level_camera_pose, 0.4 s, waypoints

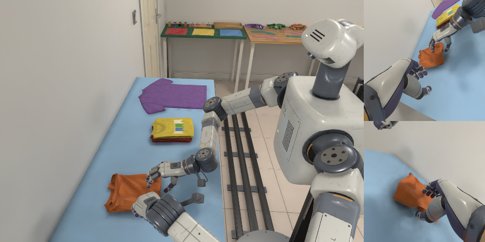R -89 775 711, -49 87 -2, -87 -49 -4, 57, tips 15 11 124, 21 83 126, 4 83 125, -13 83 122, -28 85 109. L -83 684 502, -7 99 12, 47 14 -87, 33, tips 14 -23 124, 21 -71 125, 4 -71 125, -13 -72 122, -28 -73 109. Base. Camera 816, 0 55 84, 100 -1 0
R478694428451587498413451496057t500500500i500500500m500500500r500500500l500500500 L479671376493599512547514413033t500500500i500500500m500500500r500500500l500500500 B500500500

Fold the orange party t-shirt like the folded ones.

R477699427486599500401486495048t500503500i500498500m500497500r500496500l500498500
